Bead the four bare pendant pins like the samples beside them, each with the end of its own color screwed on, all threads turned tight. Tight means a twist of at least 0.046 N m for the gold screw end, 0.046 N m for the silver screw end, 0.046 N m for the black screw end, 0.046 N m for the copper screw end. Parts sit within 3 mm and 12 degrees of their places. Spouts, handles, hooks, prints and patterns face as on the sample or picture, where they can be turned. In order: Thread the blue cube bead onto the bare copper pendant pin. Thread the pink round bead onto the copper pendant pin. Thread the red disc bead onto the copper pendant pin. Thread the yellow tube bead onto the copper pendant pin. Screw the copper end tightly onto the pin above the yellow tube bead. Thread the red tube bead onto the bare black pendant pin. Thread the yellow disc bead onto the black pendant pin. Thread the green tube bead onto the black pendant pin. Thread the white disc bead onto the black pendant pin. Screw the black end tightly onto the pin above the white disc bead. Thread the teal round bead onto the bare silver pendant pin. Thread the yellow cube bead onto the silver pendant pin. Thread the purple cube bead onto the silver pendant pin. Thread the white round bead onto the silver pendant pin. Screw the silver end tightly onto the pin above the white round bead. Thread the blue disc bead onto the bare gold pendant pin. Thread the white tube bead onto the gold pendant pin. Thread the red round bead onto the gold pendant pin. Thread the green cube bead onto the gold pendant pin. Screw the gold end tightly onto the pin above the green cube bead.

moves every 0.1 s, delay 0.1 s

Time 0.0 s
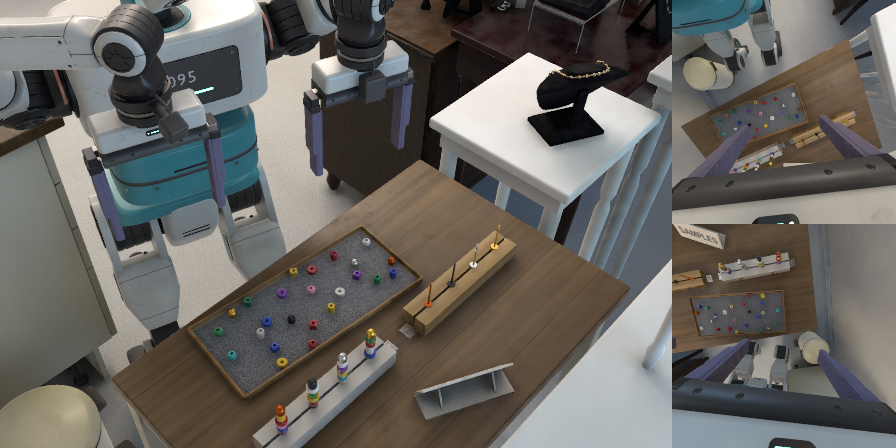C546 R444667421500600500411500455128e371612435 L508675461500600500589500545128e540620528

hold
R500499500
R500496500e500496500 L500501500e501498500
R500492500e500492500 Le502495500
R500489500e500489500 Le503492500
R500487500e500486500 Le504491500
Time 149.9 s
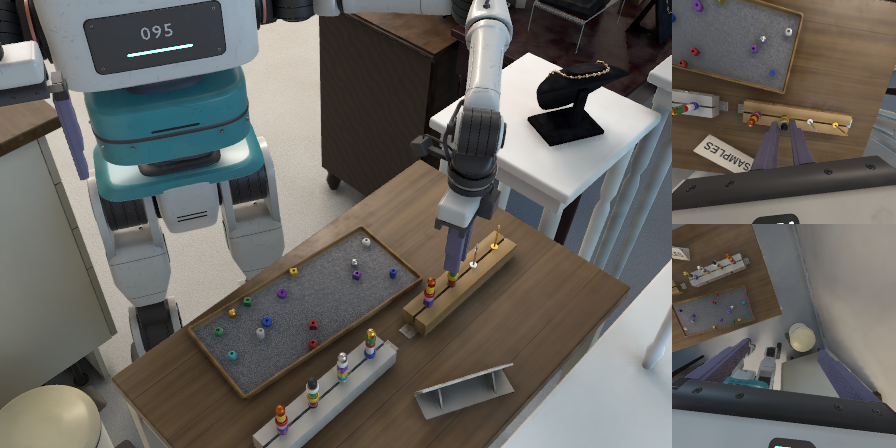C546 R405644412500600500405500470128e340594445 L548716444500600500528500596019e557638517

L500500500500446500500
L500500500500446500500
L500500500500446500500
L500500500500446500500e500498501
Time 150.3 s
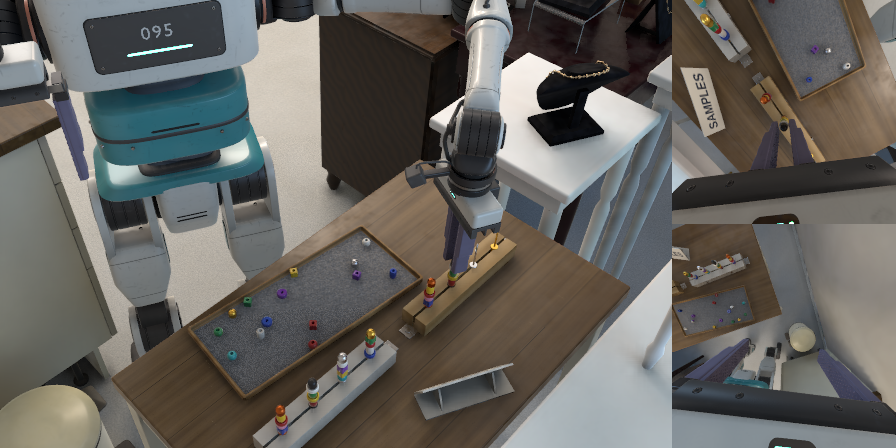C546 R405644412500600500405500470128e340594445 L548716443500600500448500585019e557638517

L500500500500446500500
L500500500500446500500
L500500500500446500500e500498501
L500500500500446500500
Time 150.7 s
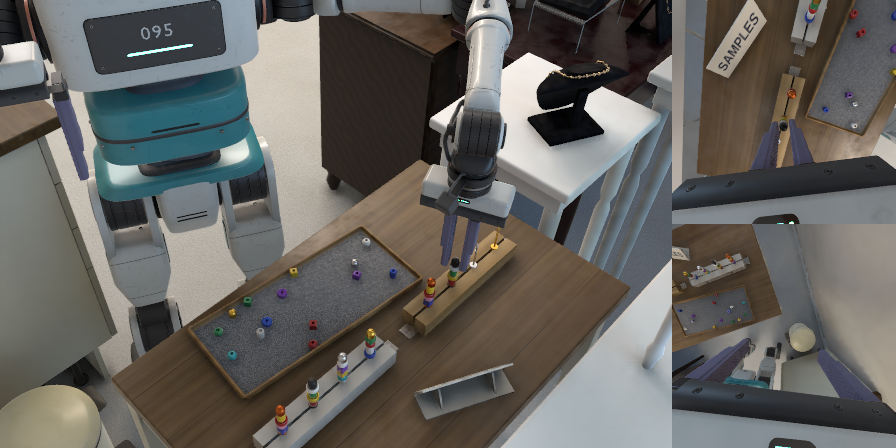C546 R405644412500600500405500470128e340594445 L548716444500600500402500519019e557637517

L500500500500446500500
L500500500500446500500e500498501
L500500500500446500500
L500500499500446500500
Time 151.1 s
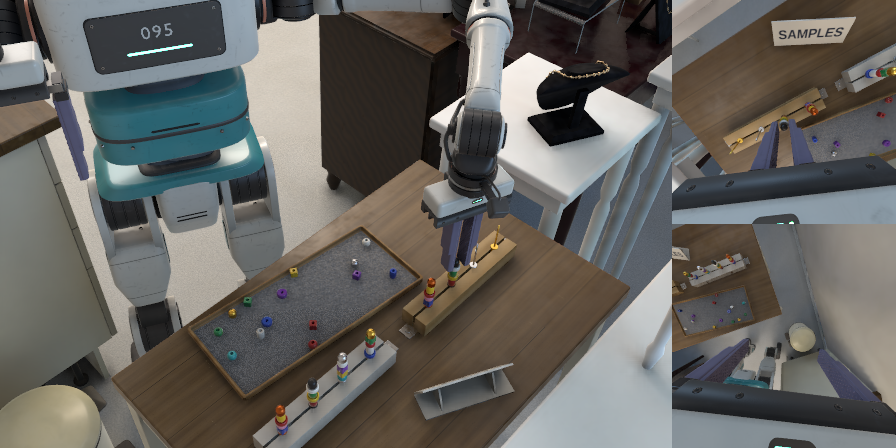C546 R405644412500600500405500470128e340593445 L548716444500600500420500440019e557636517

L500500500500446499500
L500500500500446499500e499495499
L500500500500446500500
L500499500500446500500
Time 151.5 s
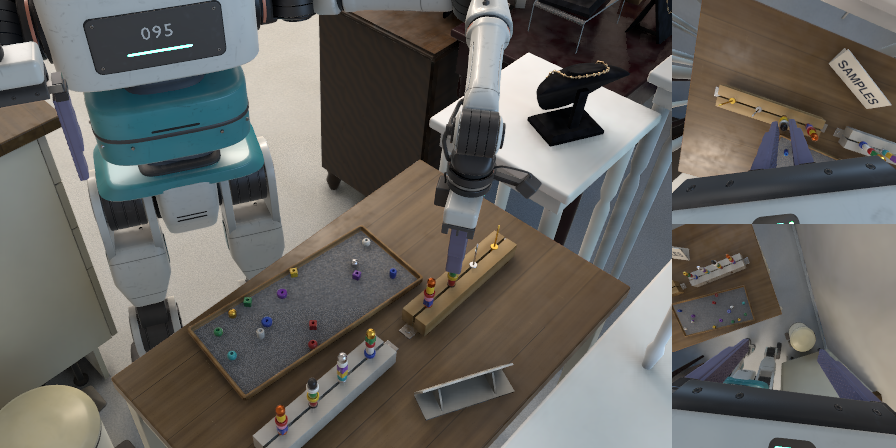C546 R405644412500600500405500470128e340594445 L548716443500600500491500400019e556635517

L500500500500446500500
L500501500500446500500
L500500500500450500500
L500500500500469500500e500498501
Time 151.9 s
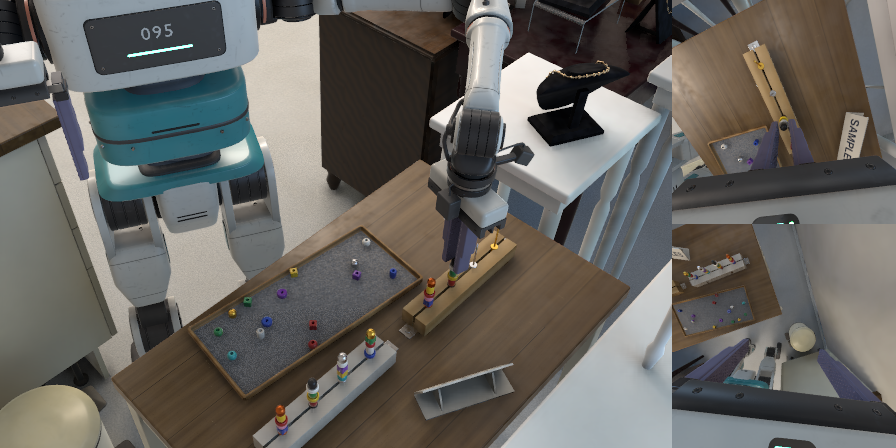C546 R405644412500600500405500470128e340594445 L548716443500600500566500424019e556636517

hold
hold
L500500500500500500489
hold
hold
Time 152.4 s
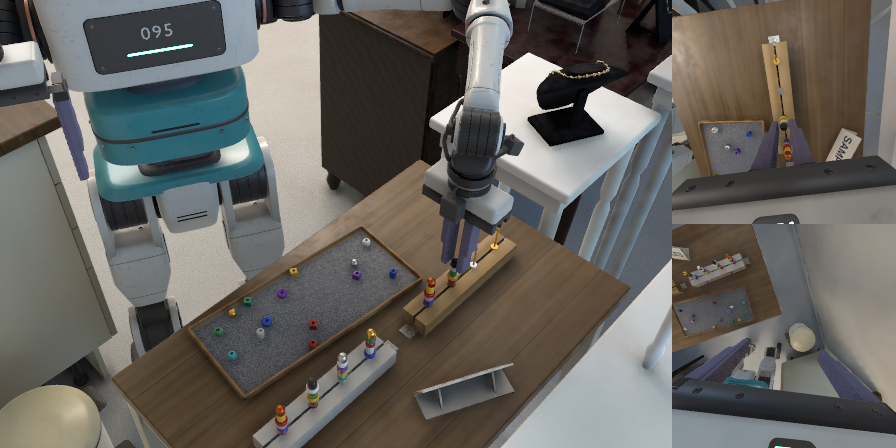C546 R405644412500600500405500470128e340594445 L548716443500600500572500431019e556635517

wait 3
L500500500500500500496
hold
hold
L500499500500523500500
L500499500500547500500
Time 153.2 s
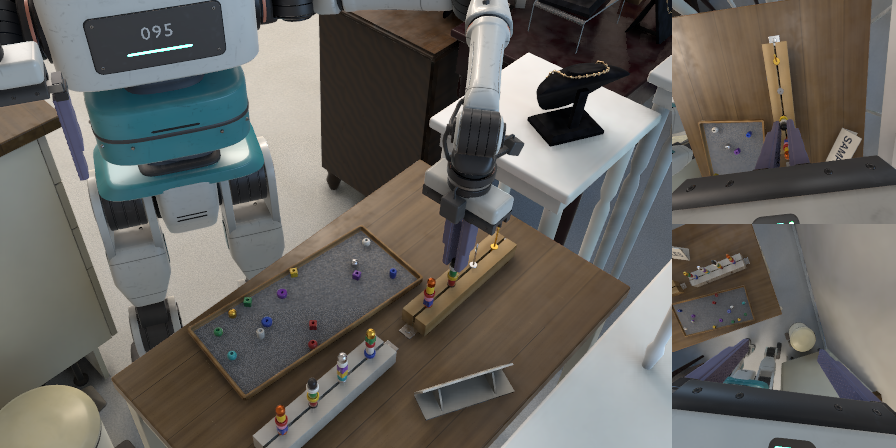C546 R405644412500600500405500470128e340594445 L548716443500600500569500427012e556636517

L500498500500554500500e500499501
L500497500500553500500
L500497500500554500500
L500497500500554500500
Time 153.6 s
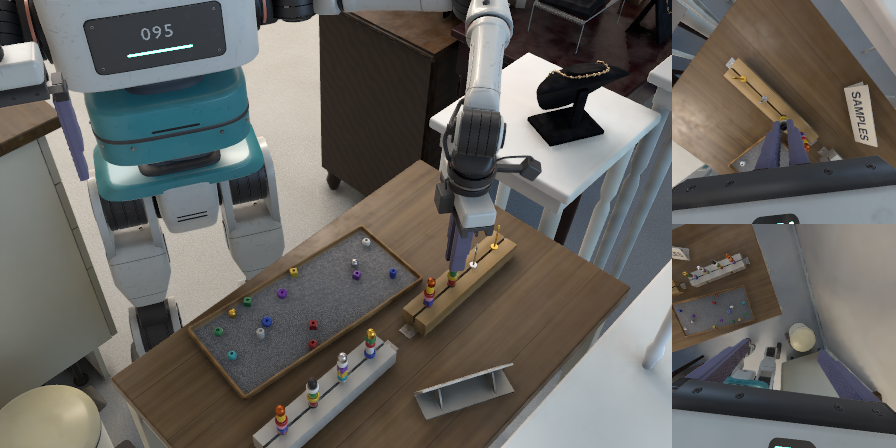C546 R405644412500600500405500470128e340594445 L548716444500600500494500400012e556636517

L500497500499554500500e500497501
L500497499499554500500
L500497499500554500500
L500497499500554500500
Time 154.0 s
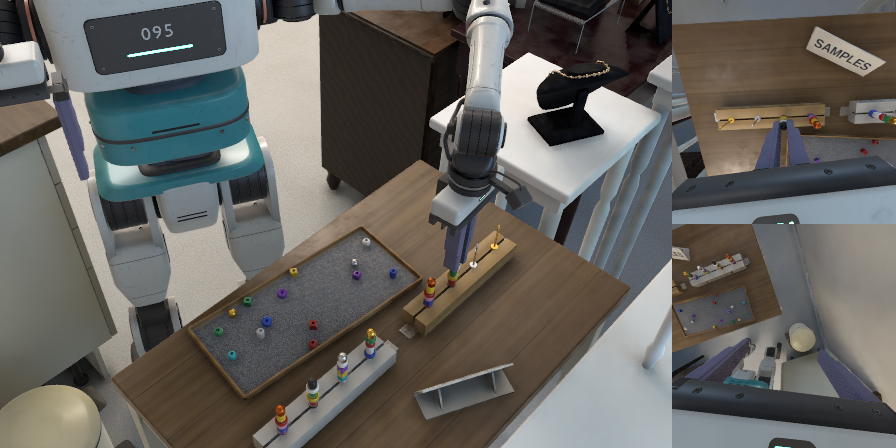C546 R405644412500600500405500470128e340594445 L548716444500600500422500438012e556636517

L500497499499554500500
L500497499499554500500
L500497499499554500500e500498501
L500497499499554500500
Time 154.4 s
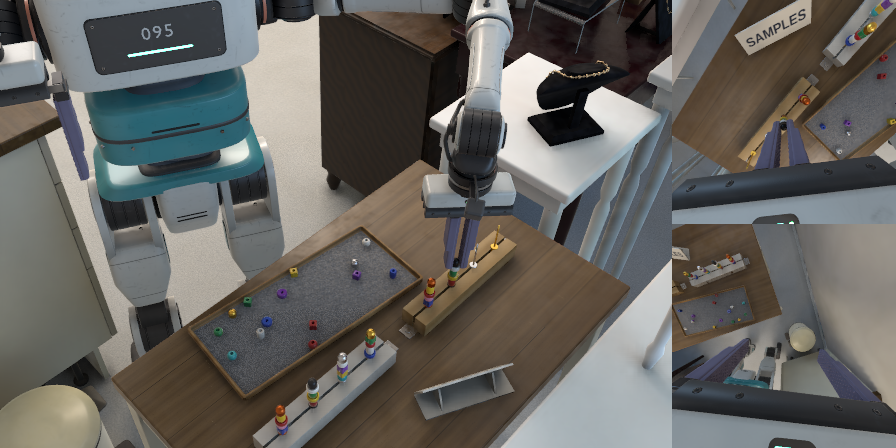C546 R405644412500600500405500470128e340594445 L548716444500600500401500516012e557637517

L499497499500554500500
L499497499500554500500
L499497499499554500500
L499497499499554500500e500498501
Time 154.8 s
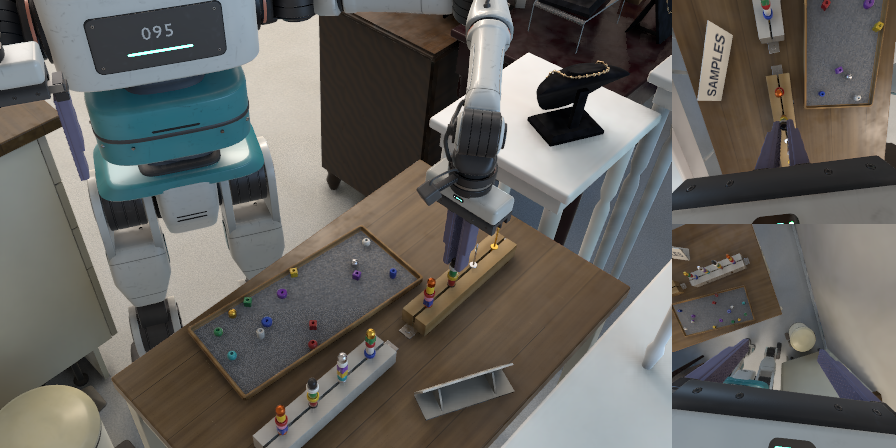C546 R405644412500600500405500470128e340594445 L548716444500600500445500584012e557638517

L499497500500554500500
L499497500500554500500
L499497500500554500500
L499497500500554500500
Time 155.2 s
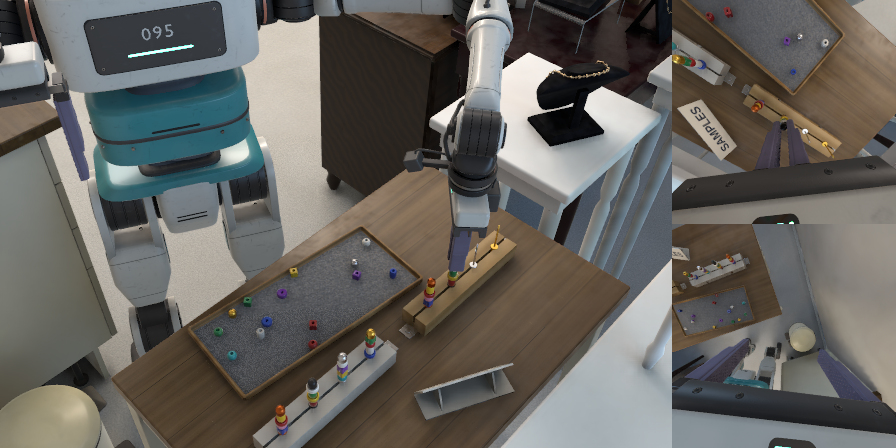C546 R405644412500600500405500470128e340594445 L548716444500600500525500597012e557638518

L499498500500555500500e500499500
L500498500500555500500
L500499500500554500500
L500499500500550500500
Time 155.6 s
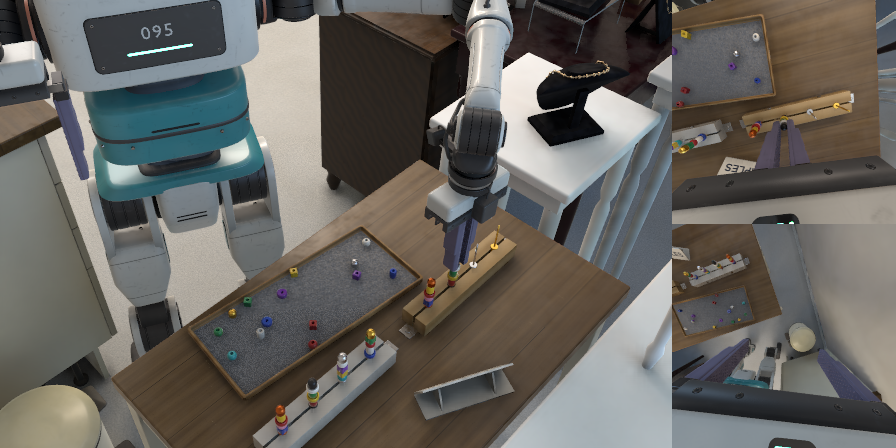C546 R405644412500600500405500470128e340593445 L548716443500600500588500547013e557638518

L499499500501531500500
L500500501501511500500
hold
hold
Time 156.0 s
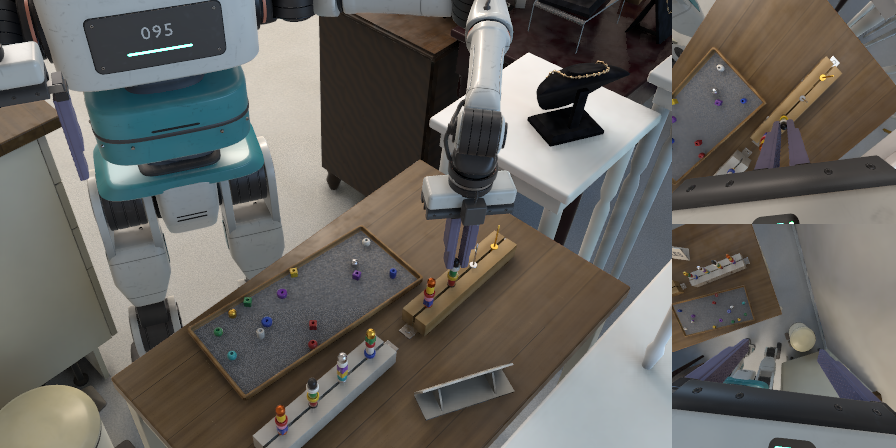C546 R405644412500600500405500470128e340593445 L548716443500600501599500510012e557639517

L500500501500500500510
L500500501500500500507
hold
hold
hold
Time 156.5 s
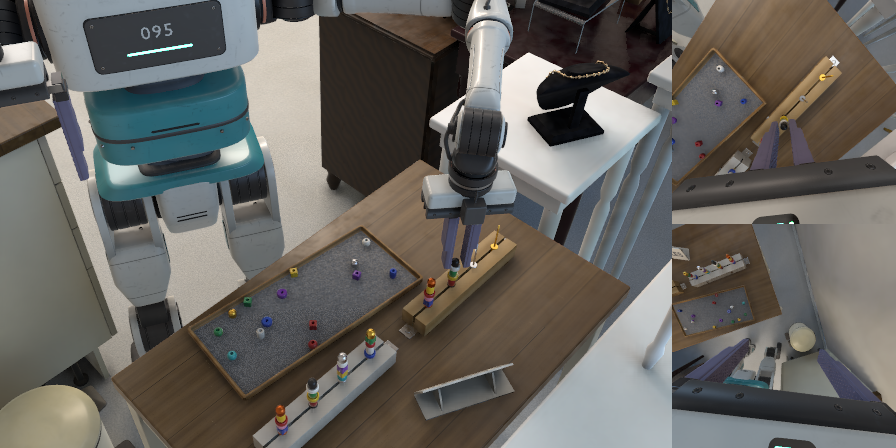C546 R405644412500600500405500470128e340593445 L548716444500600500599500510019e557639517

hold
L500499499
L500497499
L499493500
L499488500e500494502
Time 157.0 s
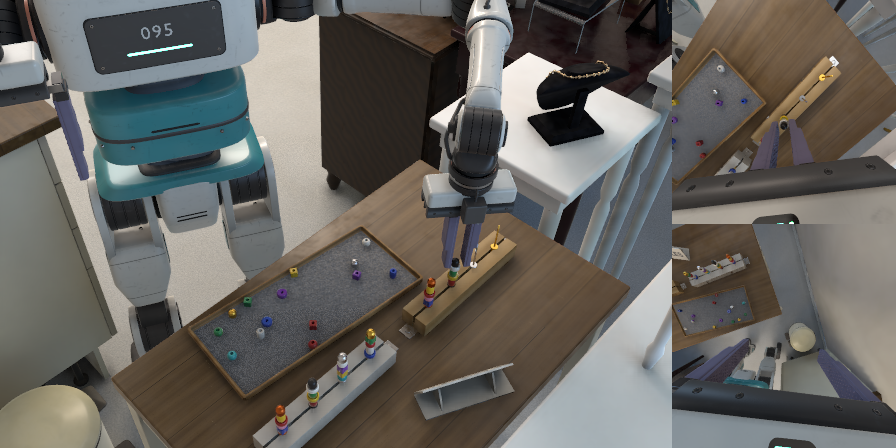C546 R405644412500600500405500470128e340593445 L548714444500600500599500510019e557638517

L497484499500499500500e499491500
L490483496500496500500
L482486494500491500505
L475491491500486500500
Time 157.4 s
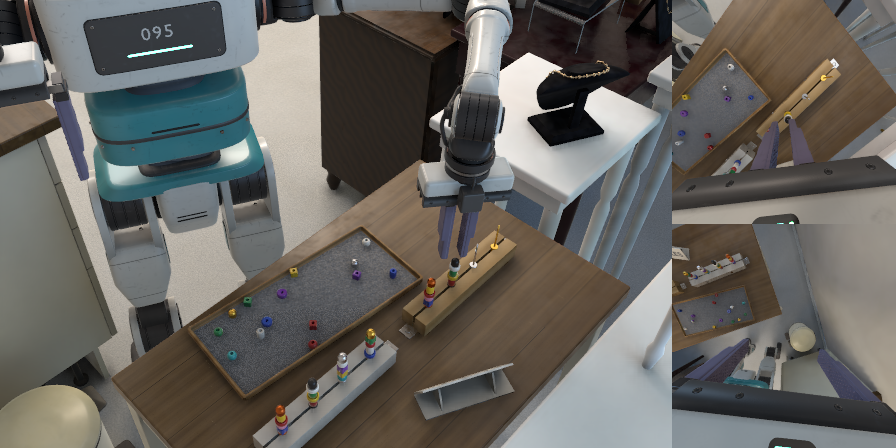C546 R405644412500600500405500470128e340594445 L543707442500600500598500517019e556635516

L469496489500483500500
L466500488500482500500
L466503488500481500500
L467505488500481500500
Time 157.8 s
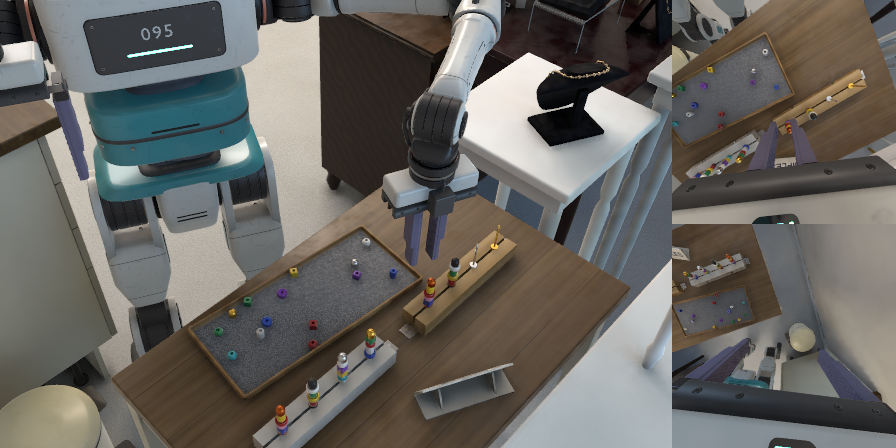C546 R405644412500600500405500470128e340594445 L529707437500600500590500544024e553634507

L467506488500481501500
L467507489500481501500e489496478
L467508489500481500500
L467508488500481500500
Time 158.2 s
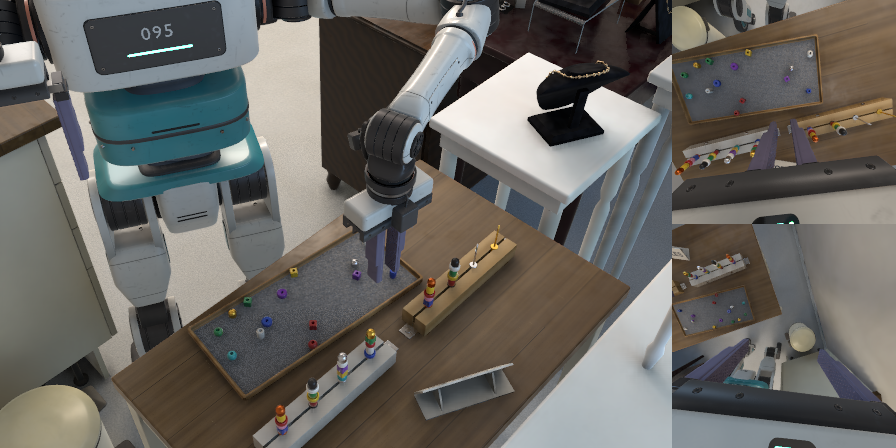C546 R405644412500600500405500470128e340594445 L514710431500600500573499568024e548632497

L468509488500481500500
L468509488499481501500
L468510489499482501500
L468510489500482500500
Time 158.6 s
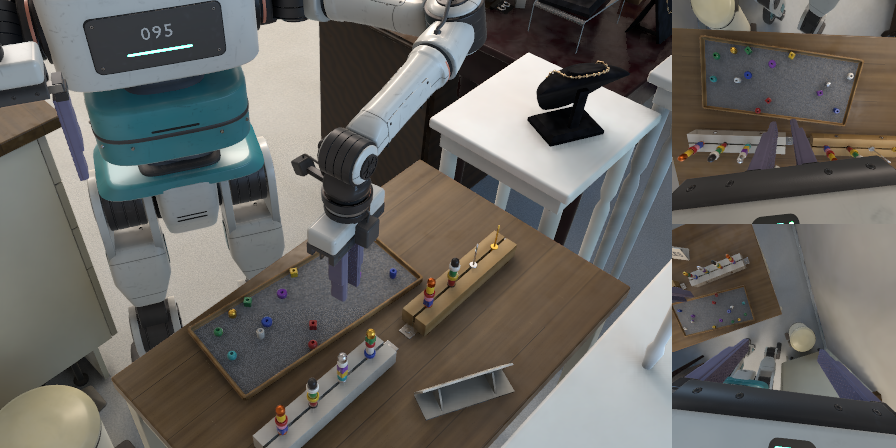C546 R405644412500600500405500470128e340594445 L500714426500600500551500586024e542634487

L468510488500481500500
L468511489500481500500
L468511489499481500500e479502480
L468511489499481500500e478501481
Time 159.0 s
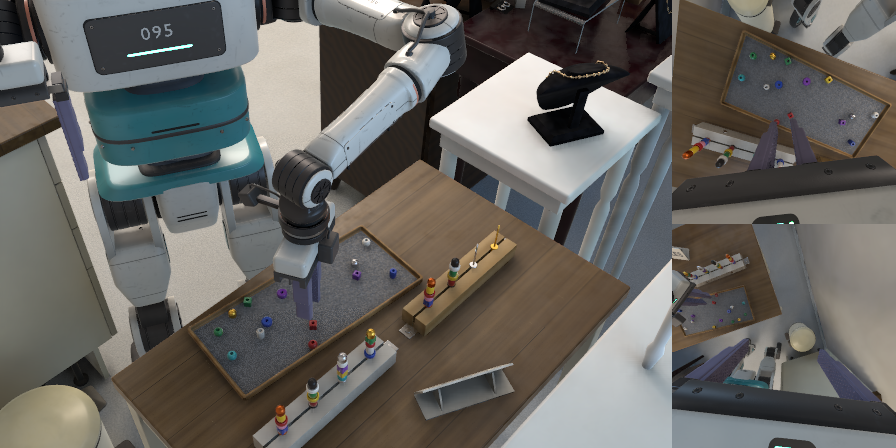C546 R405644412500600500405500470128e340594445 L485719421500600500524499597024e532635477

L468512489500482501500
L468512488500482501500
L469512489499481500500
L470512489499481500500
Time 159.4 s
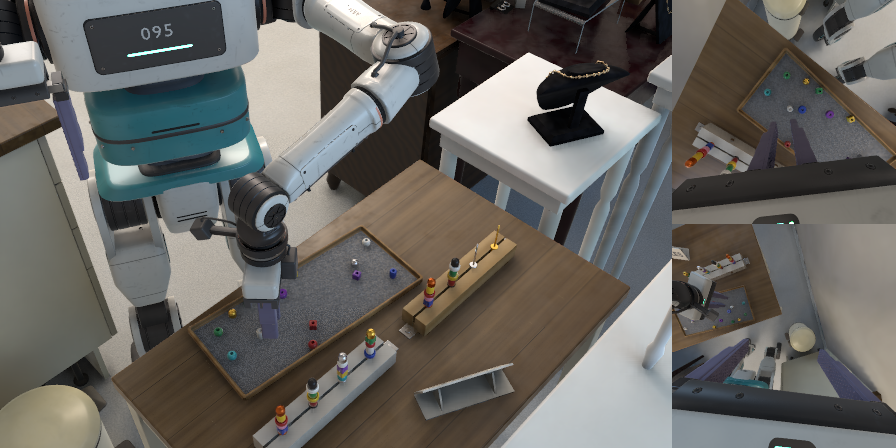C546 R405644412500600500405500470128e340594445 L471724416500600501495499600024e521638468

L472512490500481500500
L476510491499482500500
L482509494499482500500
L488507496500485501500
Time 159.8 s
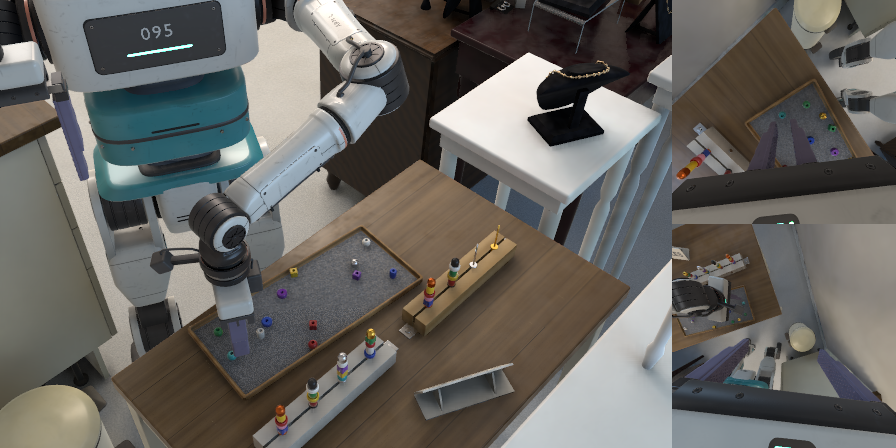C546 R405644412500600500405500470128e340594445 L460729412500600500467500594024e511641463

L493504497500489501500
L497502499499494500500
hold
hold
